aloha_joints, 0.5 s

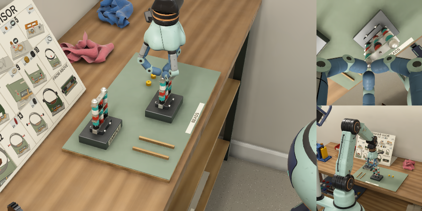R joints -4 14 114 -1 45 169, 416 28 137, -1 0 -100, -96 -27 1, 8, tips 0 -12 132, 10 6 132, -11 5 132. Torso joints 288. Base. Camera 112 955 815, 25 -74 -62, -94 -35 4
[-0.065, 0.251, 1.997, -0.011, 0.781, 2.942, 0.05, 0.000, -0.012, 0.132, 0.010, 0.006, 0.132, -0.011, 0.005, 0.132, 0.288, 0.000, 0.000, 0.000]

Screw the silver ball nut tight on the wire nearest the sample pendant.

[-0.071, 0.082, 1.971, -0.010, 0.976, 2.943, 0.32, 0.000, -0.031, 0.134, 0.027, 0.015, 0.133, -0.026, 0.014, 0.133, 0.289, 0.000, 0.000, 0.000]
